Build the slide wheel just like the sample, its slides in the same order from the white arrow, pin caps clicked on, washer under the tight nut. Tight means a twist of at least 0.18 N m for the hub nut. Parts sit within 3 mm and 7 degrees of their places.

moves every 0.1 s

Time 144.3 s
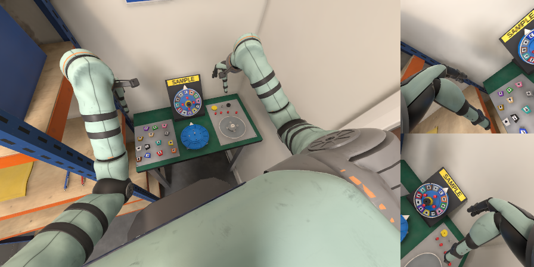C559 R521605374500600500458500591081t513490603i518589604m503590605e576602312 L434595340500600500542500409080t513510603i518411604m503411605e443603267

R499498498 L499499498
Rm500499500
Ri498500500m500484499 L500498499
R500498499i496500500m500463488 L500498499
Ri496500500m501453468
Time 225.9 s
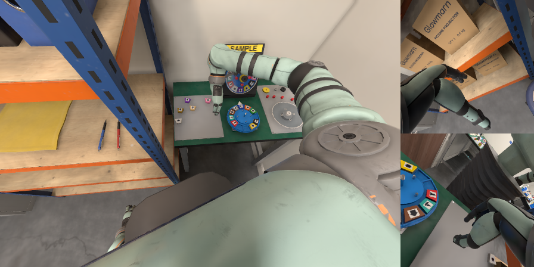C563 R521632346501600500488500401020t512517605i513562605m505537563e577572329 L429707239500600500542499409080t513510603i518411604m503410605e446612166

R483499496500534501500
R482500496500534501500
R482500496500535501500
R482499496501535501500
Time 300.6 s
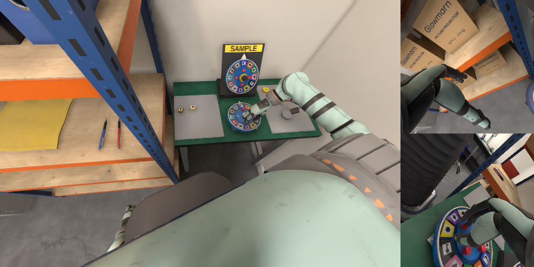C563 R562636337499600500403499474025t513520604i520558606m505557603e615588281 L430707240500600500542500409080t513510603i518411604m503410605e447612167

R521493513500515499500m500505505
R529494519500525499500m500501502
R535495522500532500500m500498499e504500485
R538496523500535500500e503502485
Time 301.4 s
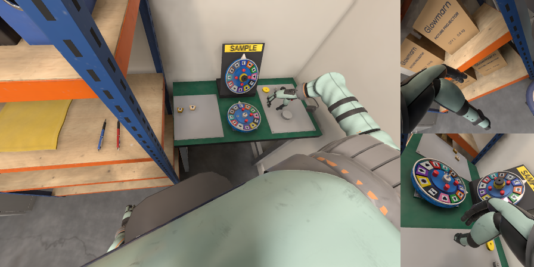C564 R590634354499600499416500554026t513520604i520558606m505559606e618586272 L429707240500600500542500409080t513510603i518411604m503410605e446612166

R540497525501537499500
R540497525501536499500
R540498525501536499500
R539498526501537499500e497500511
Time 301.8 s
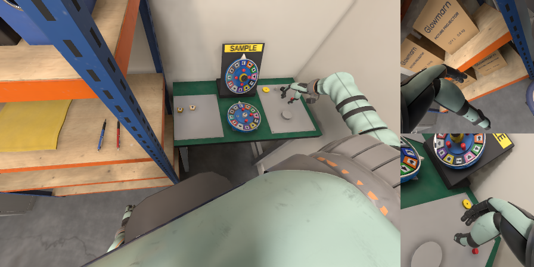C563 R611634366499600499464500593026t513520604i520558606m505559606e618585274 L429707240500600500542500409080t513510603i518411604m503410605e446612166

R537500525501535499500e495502515
R534504522501533499500e493503517
R525509517501526498500
R513513509501515498500
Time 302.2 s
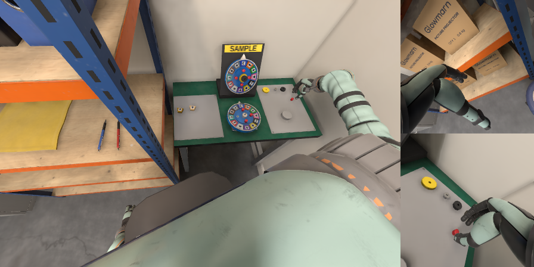C563 R624636375499600500507500600026t513520604i520558606m505559606e615586280 L429707240500600500542500409080t513510603i518411604m503410605e446612166

R505512503500507499500
R501505501
R499500500
hold
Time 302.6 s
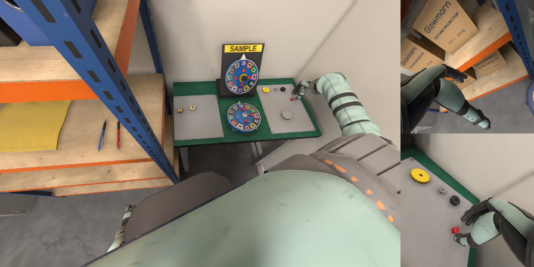C563 R627641377500600500516500599026t513520604i520558606m505559606e614588282 L429707240500600500542500409080t513510603i518411604m503410605e446612166

hold
R499505499
R499511499
R499511500
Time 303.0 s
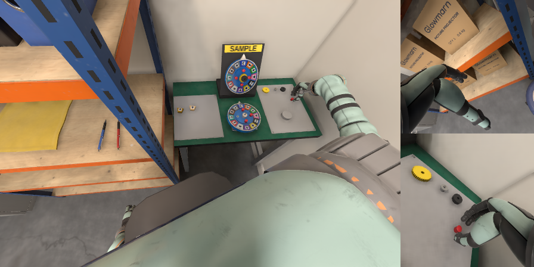C563 R627644377500600500516500599026t513520604i520558606m505559606e613589282 L429707240500600500542500409080t513510603i518411604m503410605e446612166

R499509500
hold
hold
hold
Rt500505500i500494500m500494500
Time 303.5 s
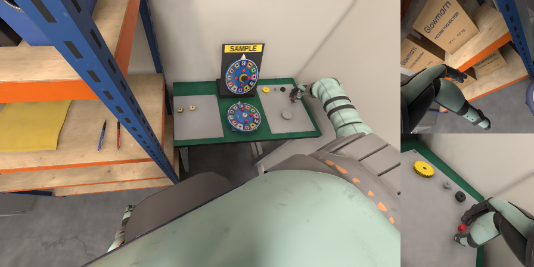C563 R627647377500600500516500599026t513520604i520558606m505559606e612590283 L429707240500600500542500409080t513510603i518411604m503410605e446612166

hold
Rt500505500i500493500m500494500
Rt500504500i500493500m500494500
Rt500504500i500493500m500494500
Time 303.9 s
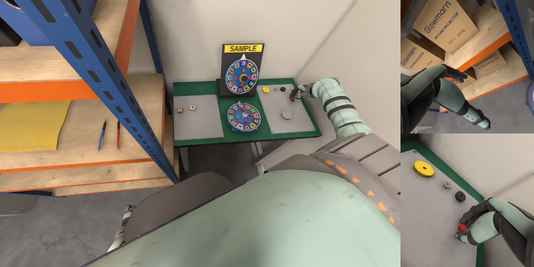C563 R627647377500600500516500599013t513525604i520551606m505552606e612590283 L429707240500600500542500409080t513510603i518411604m503410605e446612166

Rt500504500i500493499m500494499
Rt500504500i500493499m500494499
Rt500502499i500498499m500499499
Rt500506498i499497499m500498499
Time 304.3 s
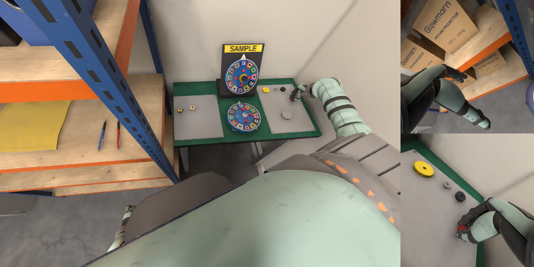C563 R627647377500600500516500599007t513526605i521545606m506547606e612590283 L429707240500600500542500409080t513510603i518411604m503410605e446612166

Rt501511496i499496498m500497498
Rt501512496i499495498m499495498
hold
R499491500i498495498m499494497
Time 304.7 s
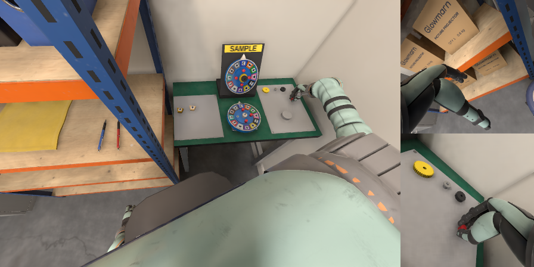C563 R627647377500600500516500599004t512529604i521545605m505547605e612590283 L429707240500600500542500409080t513510603i518411604m503410605e446612166

R499478500
R493467496501497500500
R481459491501494500500
R467465485500493500500
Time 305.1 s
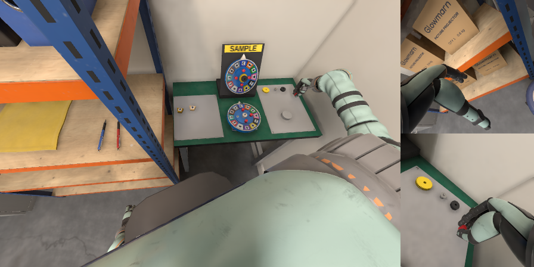C563 R623634375500600501512499599004t512529604i520545605m505547605e617585278 L429707240500600500542500409080t513510603i518411604m503410605e446612166

R452482479499492500500
R443494476499491500500
R441498475499491501500e499509485
R441499475500492501500
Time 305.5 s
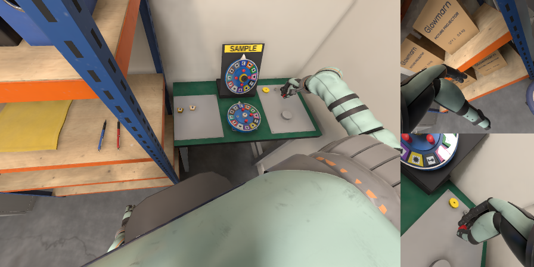C563 R600629365501600500500500600004t512529604i520545605m505547605e619585271 L429707240500600500542500409080t513510603i518411604m503410605e446612166

R441500475500492501500
R441499475499491501500
R441499475499491501500
R441499475499491501500
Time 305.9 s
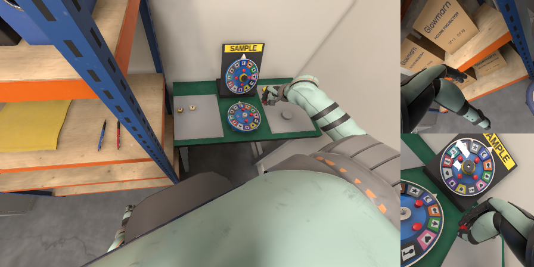C563 R575629355501600501487499599004t512529604i520545605m505547605e617589269 L429707240500600500542500409080t513510603i518411604m503410605e446612166

R442499476499491501500e487517506
R449501478500492501500e485518506
R457505482500494501500
R470509487499496501500
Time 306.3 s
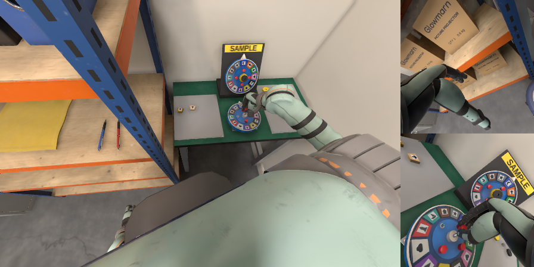C563 R553631345501600501476499597004t512529604i520545605m505547605e611597271 L429707240500600500542500409080t513510603i518411604m503410605e446612166

R485513493499497501500
R495512498500498500500
R498505499
hold
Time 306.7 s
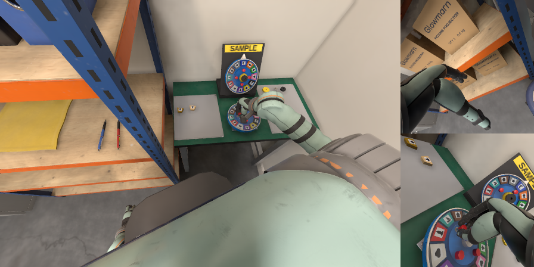C563 R549636343501600500474500596004t512529604i520545605m505547605e609600270 L429707240500600500542500409080t513510603i518411604m503410605e446612166

hold
hold
R499499501
R499500503
R499502502
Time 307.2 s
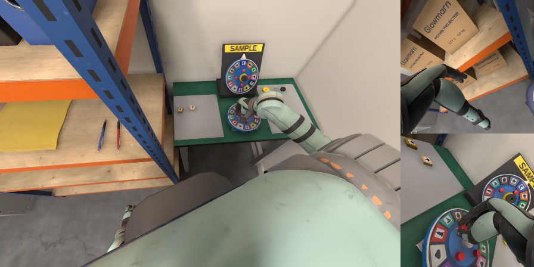C563 R549636344500600500474500596004t512529604i520545605m505547605e608600271 L429707240500600500542500409080t513510603i518411604m503410605e446612166

R499504500
R499504499
R499504500
R500502500
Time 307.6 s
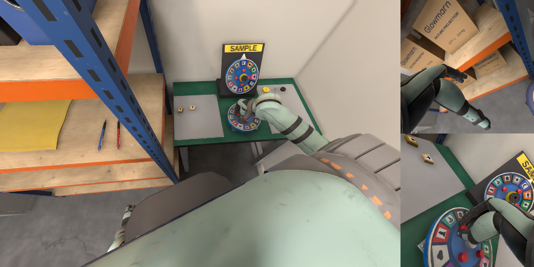C563 R548638344500600500474500596004t512529604i520545605m505547605e608601270 L429707240500600500542500409080t513510603i518411604m503410605e446612166

Rt502510497i499494497m500495498
hold
hold
hold
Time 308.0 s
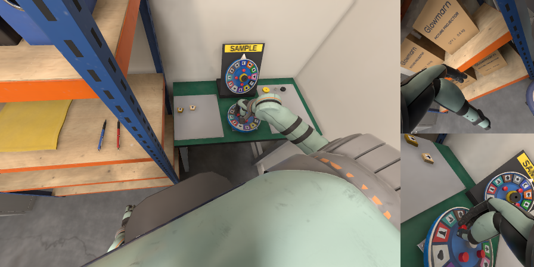C563 R548638344500600500474500596004t513529604i520544605m505547605e608601270 L429707240500600500542500409080t513510603i518411604m503410605e446612166

Rt501507498i498496499m500497499
Rt500502500i499499500m500499500
Rt500499500i500501500m500501500
Rt500499500
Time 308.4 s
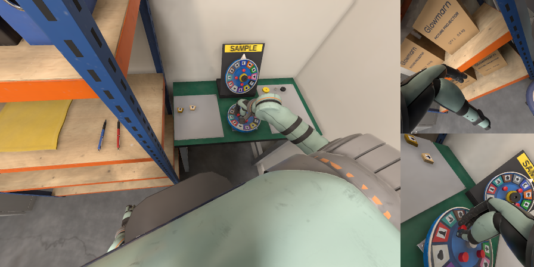C563 R548638344500600500474500596006t512528604i520545605m505547605e608601270 L429707240500600500542500409080t513510603i518411604m503410605e446612166

Rt500499500i501502500m500502500
Rt500498500i500502500m500503500
Rt500494500i501508500m500508500
Rt500492500i500511500m500509500
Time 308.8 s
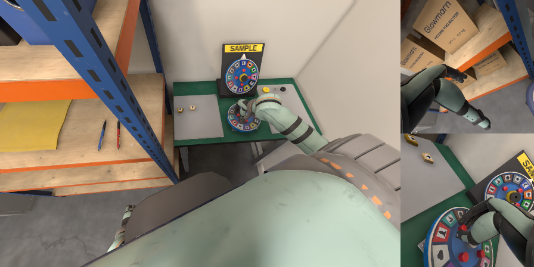C563 R548638344500600500474500596010t512526604i521547605m505550605e608601270 L429707240500600500542500409080t513510603i518411604m503410605e446612166

Rt500495500
Ri499506500
hold
hold
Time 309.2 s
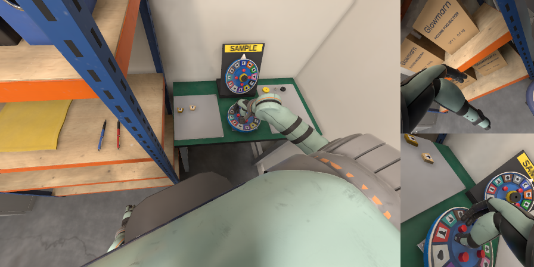C563 R548638344500600500474500596026t512520604i520558605m505558605e608601270 L429707240500600500542500409080t513510603i518411604m503410605e446612166

R499498500
R499494500
R500490499m501500500
R500489496
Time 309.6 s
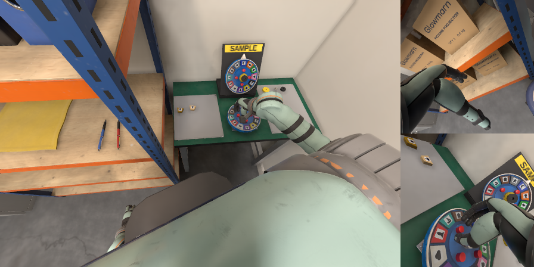C563 R548636344500600500474500596026t512520604i520558605m505558605e608600271 L429707240500600500542500409080t513510603i518411604m503410605e446612166

R499490493
R498494489
R498498487
R499503491
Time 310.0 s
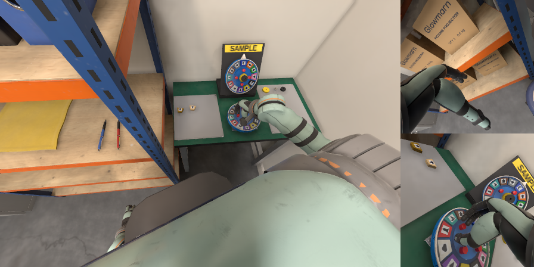C563 R548634339500600500474500596026t512520604i520558605m506558605e609600268 L429707240500600500542500409080t513510603i518411604m503410605e446612166

R499506497
R499509500
R500511500
R500509499m500503502
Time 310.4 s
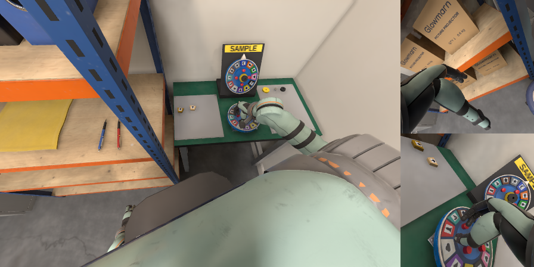C563 R548637340501600502474498596024t512520604i520558605m505555602e609601268 L429707240500600500542500409080t513510603i518411604m503410605e446612167

R501506499m500505504
R504493501498501501500
R510480505498503501500m500506505
R525480517499506500500m500503502
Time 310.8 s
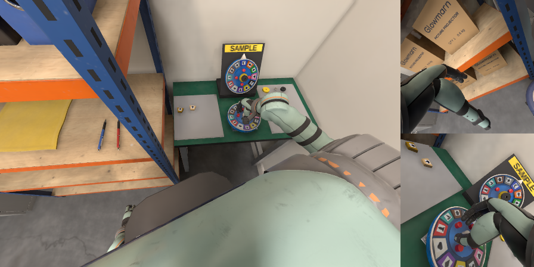C564 R551632341500600500477500597027t512520604i520558605m505561606e610599268 L429707240500600500542500409080t513510603i518411604m503410605e446612166

R539486527500508500500m500499499
R546492531500509500500
R548497532500509500500
R549499533500509499500e505492506
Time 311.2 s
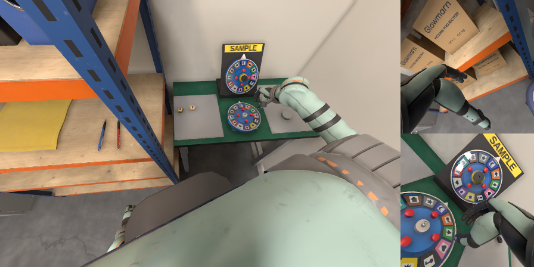C563 R572629355499600500490500599026t512520604i520558605m505559605e615591270 L429707240500600500542500409080t513510603i518411604m503410605e446612166

R548498535500509499500
R542498540501509499500
R535498545501509499500
R525499551501509499500
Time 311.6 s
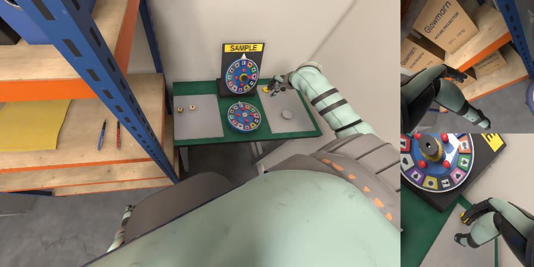C564 R590629374499600499504501600026t512520604i520558605m505559605e615588279 L429707240500600500542500409080t513510603i518411604m503410605e446612166

R516501553501509499500
R510509544501508499500
R506519532501507499500
R502523517501505499500
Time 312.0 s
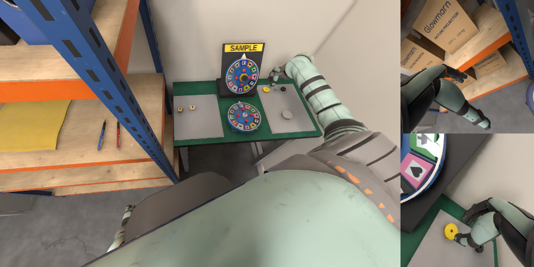C564 R595636391499600499515501599026t512520604i520558605m505559605e606590295 L429707239500600500542499409080t513510603i518411604m503410605e446612165

R500521505501503499500
R499512500
R499503499
hold
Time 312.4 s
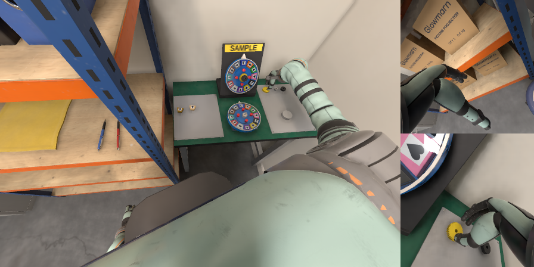C564 R595641392500600500517500599026t512520604i520558605m505559605e603592296 L429707239500600500542500409080t513510603i518411604m503410605e446612166

hold
R498483497500498500500
R497468491500496500500
R494470473500494500500
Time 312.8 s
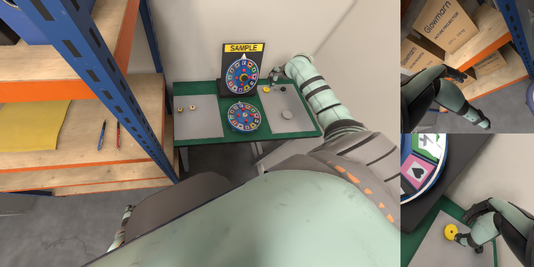C564 R594634390500600500514500599026t512520604i520558605m505559605e606590294 L429707239500600500542499409080t513510603i518411604m503410605e446612165

R489480455500492500500
R483489446500490500500e521498457
R477496445500490500500
R468499451499490500500
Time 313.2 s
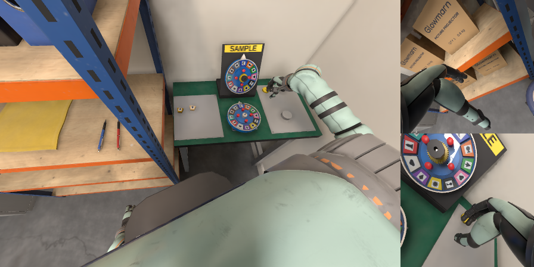C563 R585629367501600501499499600026t512520604i520558605m505559605e615589277 L429707240500600500542500409080t513510603i518411604m503410605e446612166

R458499458498490501500
R452499462499490501500
R450500465499490500500
R451499467499491500500
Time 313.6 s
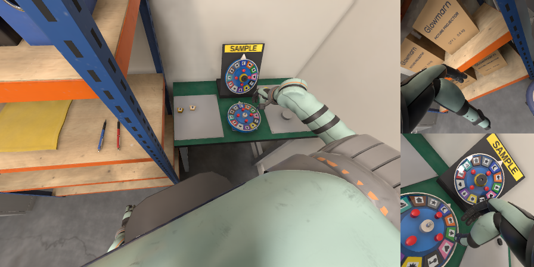C563 R565630350501600501484499599026t512520604i520558605m505559605e615592270 L429707240500600500542500409080t513510603i518411604m503410605e446612166

R454499469499491501500e491513497
R461502473499492501500
R468504479499494500500
R479508487500496500500
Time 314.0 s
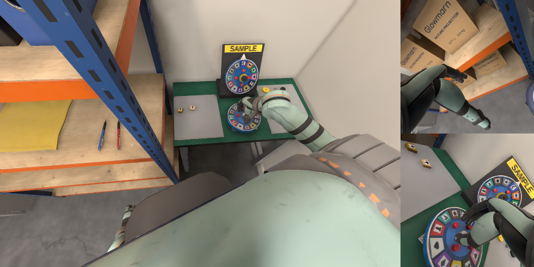C563 R549631340501600500474500597026t512520604i520558605m505559605e611597269 L429707240500600500542500409080t513510603i518411604m503410605e446612166

R490512493
R497508497
hold
R499499500
hold
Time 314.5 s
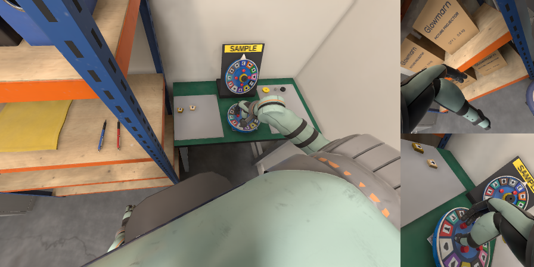C563 R548635339500600501473500596026t512520604i520558605m505559605e609600268 L429707240500600500542500409080t513510603i518411604m503410605e446612166

hold
R500502500
R500506500
R500508500
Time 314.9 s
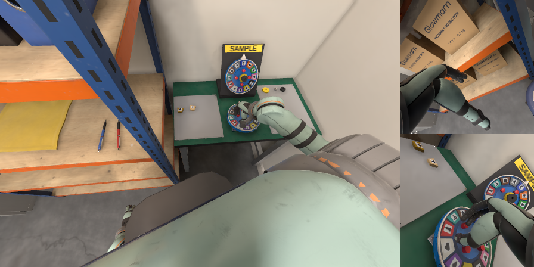C563 R548636339500600501473499596025t512520604i520558605m505557604e609600267 L429707240500600500542500409080t513510603i518411604m503410605e446612166

R500508500
R500509499m500502502
R501510499m500503503
Rm500503504
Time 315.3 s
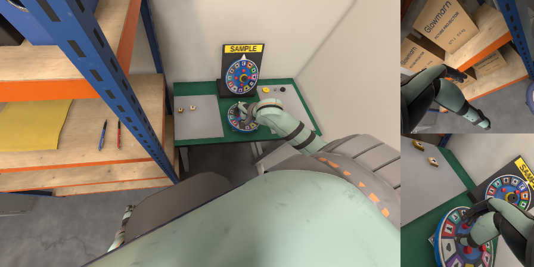C563 R548637340500600502473498596025t512520604i520558605m505556602e609601267 L429707240500600500542500409080t513510603i518411604m503410605e447613167

Rm500504505
R501508499m501505506
Rm501506507
Rm501507507
R501509499497500501500m501508507
hold
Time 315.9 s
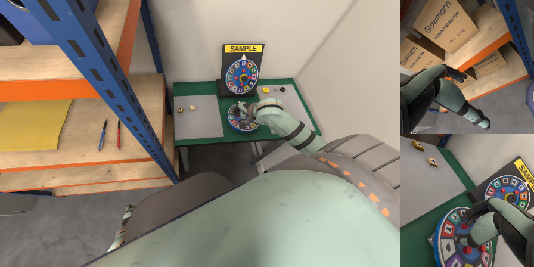C563 R548637340500600502473498596024t512520604i520558605m505556603e609601267 L429707240500600500542500409080t513510603i518411604m503410605e447613167

Rm501509507
R501508499m501510507
R504495501497502500500m501511507
R510483506497504500500m501511506
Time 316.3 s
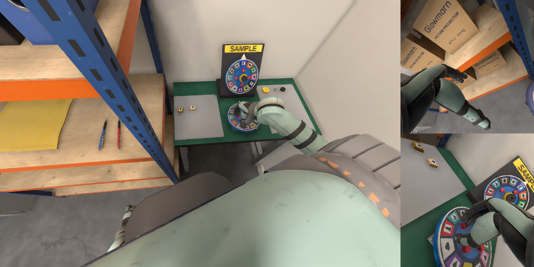C563 R549635340500600501474499597026t512520604i520558605m506559608e609600268 L429707240500600500542500409080t513510603i518411604m503410605e446612167

R525481518499506501500m500508502
R539486527499508500500m499496497
R546492531500509500500m499493495
R548496532500509500500
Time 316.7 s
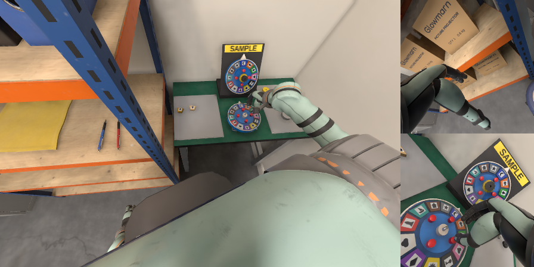C563 R564630350499600500485500599028t512520604i520558605m505562607e614593270 L429707240500600500542500409080t513510603i518411604m503410605e446612166

R548498532500509499500m500497498
R547499534501509499500e502494510
R542499540501509500500e497498519
R535498546501509499500e492499529
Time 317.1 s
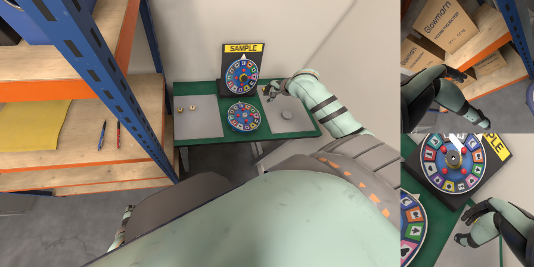C563 R584629366499600500499500600026t512520604i520558605m505559605e615589275 L429707240500600500542500409080t513510603i518411604m503410605e446612166

R525498551501509499500
R516501553500509499500
R510510544501508499500
R506519532501507499500
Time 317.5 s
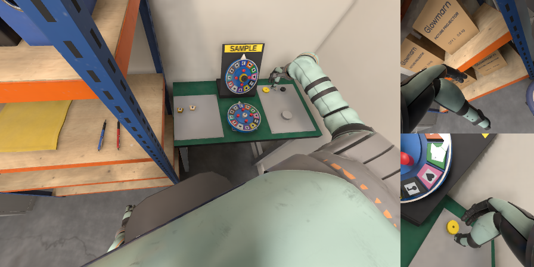C564 R594632387499600499512501599026t512520604i520558605m505559605e608589292 L429707239500600500542500409080t513510603i518411604m503410605e446612166

R503522517501505499500
R500521505
R498513500501501499500
hold
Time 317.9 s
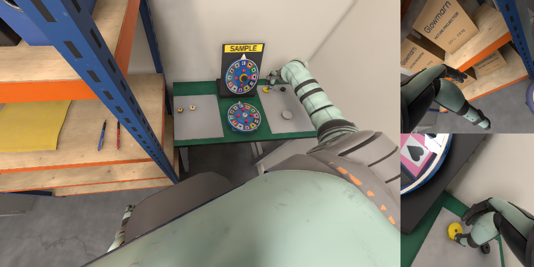C564 R595641392499600499517501599026t512520604i520558605m505559605e602593296 L429707239500600500542500409080t513510603i518411604m503410605e446612166

hold
hold
Rt500494500i500507500m500506500
Rt500490500i500510500m500510500
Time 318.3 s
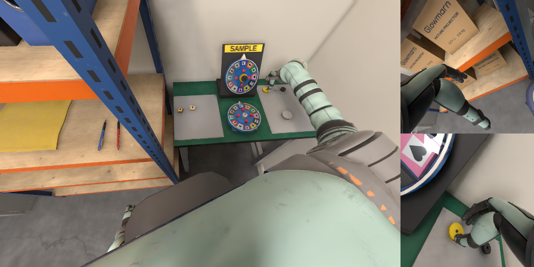C564 R594641392500600500517500599032t512517604i520562605m505562605e602593296 L429707240500600500542500409080t513510603i518411604m503410605e446612166

R500498499
Ri500505500
hold
hold
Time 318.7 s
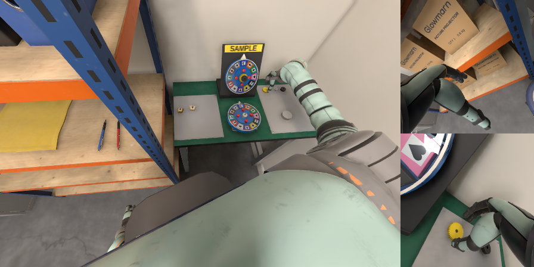C564 R595641392500600500517500599046t512510604i520568605m505569605e602593296 L429707240500600500542500409080t513510603i518411604m503410605e446612166

R499502499
R499508499
R500511500
R499511500
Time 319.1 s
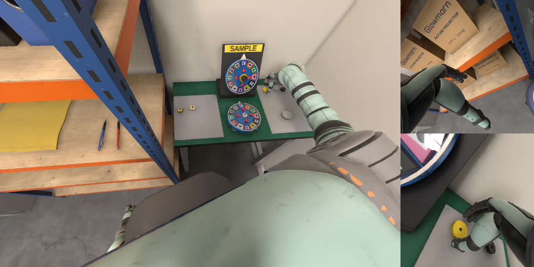C563 R595645392500600500517500599046t512510604i520568605m505569605e601594296 L429707240500600500542500409080t513510603i518411604m503410605e446612166

R499507499
hold
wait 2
Rt500504500i500497500m500497500
Rt500506500i500495500m500495500
